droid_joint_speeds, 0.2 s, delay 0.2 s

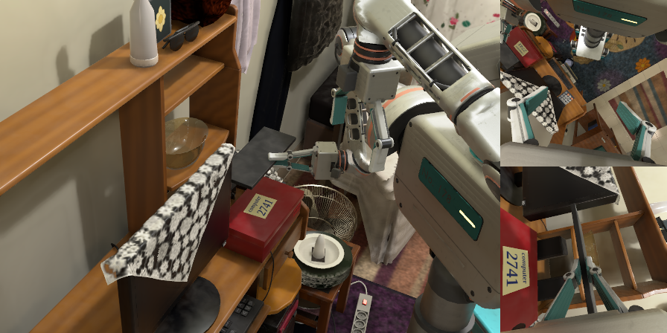R joints 27 102 -122 133 55 121 17, 261 -571 254, 96 -27 -1, 1 0 100, 11. L joints 146 3 -90 72 -87 135 -153, 342 -28 678, 0 0 -100, 0 100 0, 144. Torso joints 373. Camera 856 790 1307, -29 -75 -59, -95 32 5

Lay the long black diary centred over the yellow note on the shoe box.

[-0.10, -0.18, 0.14, -0.10, 0.47, -0.39, 0.38, 1.00, 0.00, 0.00, 0.00, 0.00, 0.00, 0.00, 0.00, 0.00, 0.000]
